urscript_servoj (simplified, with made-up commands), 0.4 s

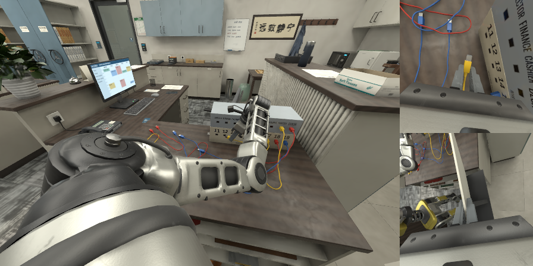R joints 131 65 -121 81 -42 88 -35, 452 -323 329, 4 58 -82, 77 -54 -35, 4. L joints 58 -10 42 66 -65 -101 68, 520 408 108, -13 38 -92, 95 32 0, 14. Torso joints 462. Base. Head 55 35. Camera 91 72 502, 47 67 -57, 82 -57 0
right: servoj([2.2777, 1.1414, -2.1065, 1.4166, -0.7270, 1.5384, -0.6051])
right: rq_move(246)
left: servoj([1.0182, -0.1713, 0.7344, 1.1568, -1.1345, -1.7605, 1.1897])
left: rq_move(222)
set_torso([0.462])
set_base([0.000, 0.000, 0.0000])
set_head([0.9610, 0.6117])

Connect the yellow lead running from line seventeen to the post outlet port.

right: servoj([2.2782, 1.1400, -2.1054, 1.4119, -0.7207, 1.5451, -0.6032])
right: rq_move(255)
left: servoj([1.0202, -0.2133, 0.6625, 1.2335, -0.9928, -1.7118, 0.6988])
left: rq_move(255)
